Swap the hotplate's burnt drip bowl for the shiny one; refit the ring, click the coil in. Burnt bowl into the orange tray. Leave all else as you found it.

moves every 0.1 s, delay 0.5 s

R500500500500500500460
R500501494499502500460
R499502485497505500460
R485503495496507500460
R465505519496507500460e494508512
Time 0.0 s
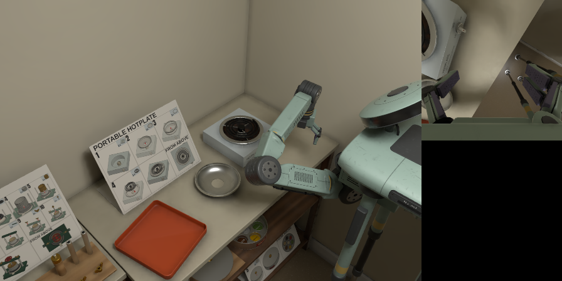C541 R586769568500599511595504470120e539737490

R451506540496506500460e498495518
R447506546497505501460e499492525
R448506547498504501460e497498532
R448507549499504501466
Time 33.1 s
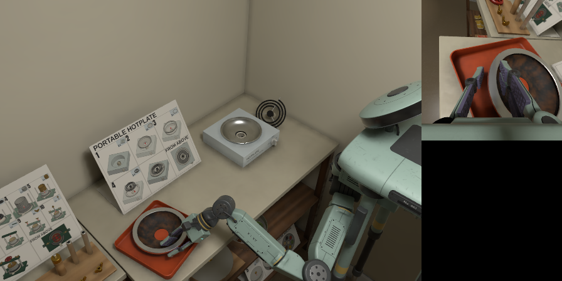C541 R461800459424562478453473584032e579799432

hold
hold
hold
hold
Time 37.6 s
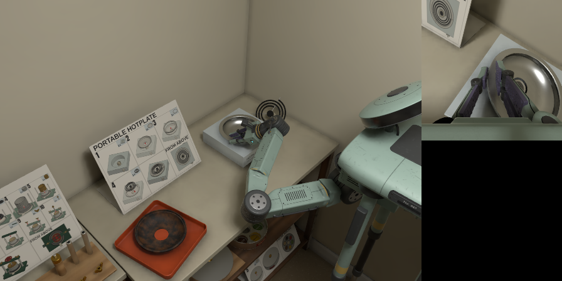C541 R521789589433562541531473591016e535771480

hold
hold
hold
hold
hold
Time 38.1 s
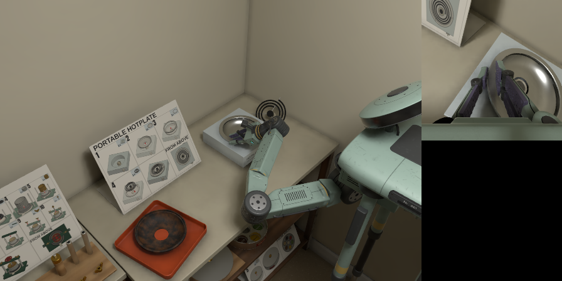C541 R521789589433562541531473591016e535771480

hold
R501488501500502500508
R504476504499505500500
R513475514499514502500
R523481525498524503500
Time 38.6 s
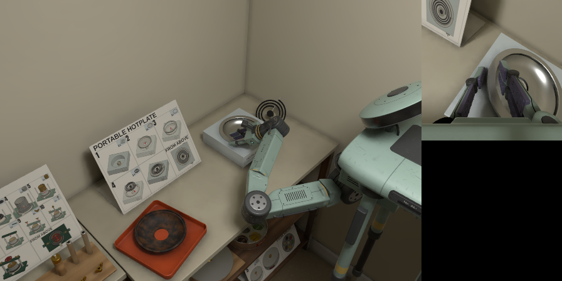C541 R522789589433562541531473591029e535771480

R527488530498529504500
R528492531498530504500
R528496531498531504500
R527498531498532504500
R526500529498531504500
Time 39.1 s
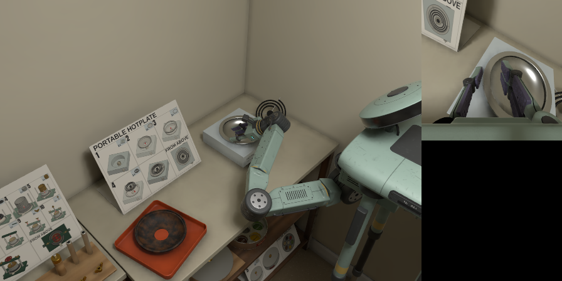C541 R524782591437562547540474588038e535768480

R525501528498531504500
R524503528498531504500
R523504528498532504500
R523506528498531504500
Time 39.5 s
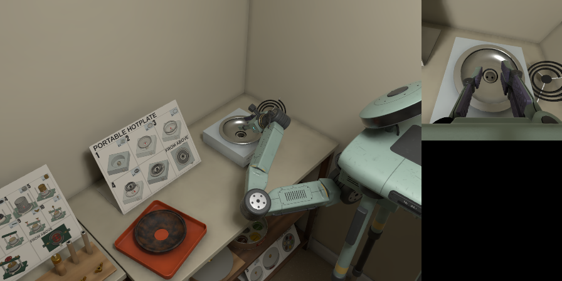C541 R535778604458561567574480564038e534770482

R522507528498531504500
R521509528498530504500
R520512528498530504500
R520517529498526504500
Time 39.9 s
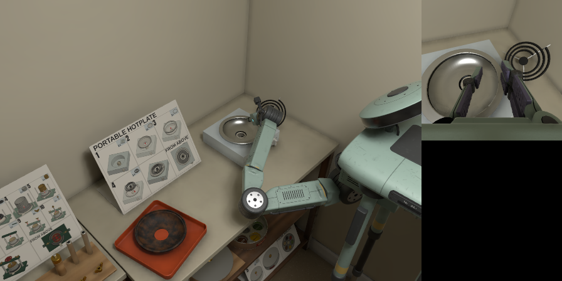C541 R546778615487562577595487527038e533774487

R519519528499520503500
R513514519499512502500
R505507508
R501502502
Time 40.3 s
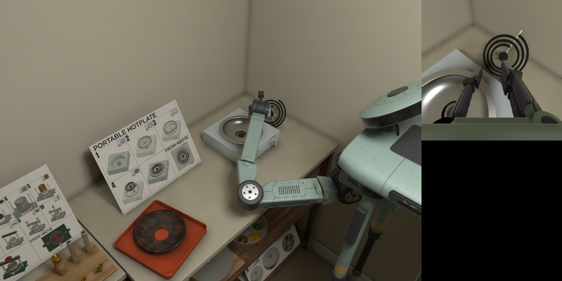C541 R556782629521566573597494478038e531779505

R500501501
hold
hold
R500500500
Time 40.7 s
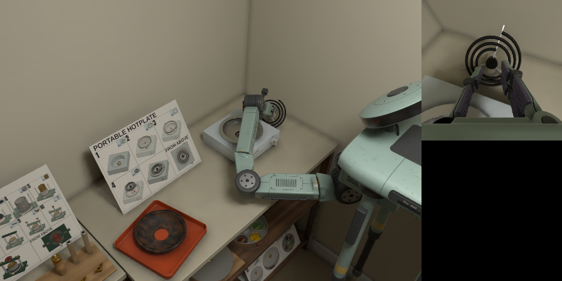C541 R563788638536568564589496454038e531781516

hold
hold
R503506505
R506513510
